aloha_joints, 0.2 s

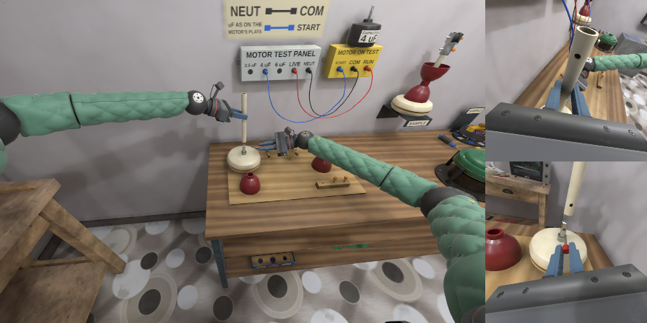R joints 51 48 -62 88 -40 47 -109, 854 -172 118, 15 96 -23, 90 -4 42, 13. L joints 93 34 -102 97 137 -19 130, 859 -86 290, 21 -89 -40, -97 -23 0, 20. Torso joints 705. Base. Head -6 41. Camera 150 -11 670, 74 -7 -67, -10 -99 0
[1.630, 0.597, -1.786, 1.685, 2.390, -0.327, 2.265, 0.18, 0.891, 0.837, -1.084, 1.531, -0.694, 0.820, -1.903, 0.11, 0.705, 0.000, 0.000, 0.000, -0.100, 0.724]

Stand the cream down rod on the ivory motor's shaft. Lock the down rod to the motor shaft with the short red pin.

[1.630, 0.598, -1.783, 1.686, 2.382, -0.329, 2.275, 0.00, 0.894, 0.840, -1.084, 1.535, -0.694, 0.819, -1.898, 0.00, 0.701, 0.000, 0.000, 0.000, -0.101, 0.724]
